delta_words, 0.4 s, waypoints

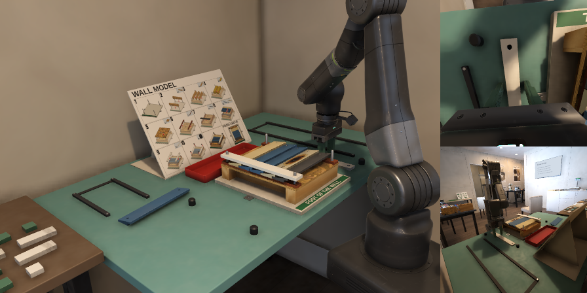R 320 528 1228, 0 100 -1, -69 -1 -72, 46. Base. Camera 534, -2 36 93, 100 5 0

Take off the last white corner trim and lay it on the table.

R left 31 up 77 near 32 tipaway 0 B500500500
